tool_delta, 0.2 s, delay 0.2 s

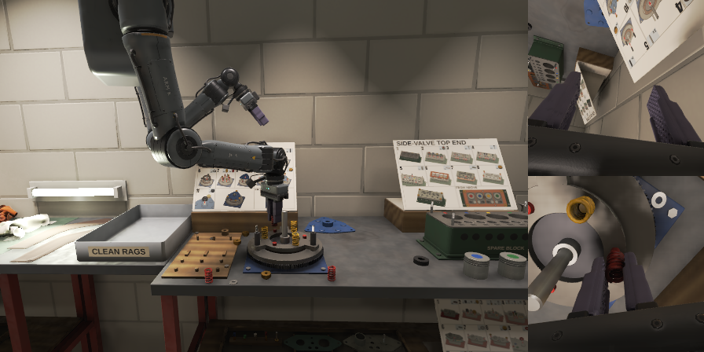R 30 318 951, 0 100 0, -60 0 80, 21. L -4 -13 1172, 60 79 8, -14 0 99, 76. Base. Camera 419, 0 18 98, 100 2 0

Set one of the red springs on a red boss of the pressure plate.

R499499519500500500479 L500500500 B500500500
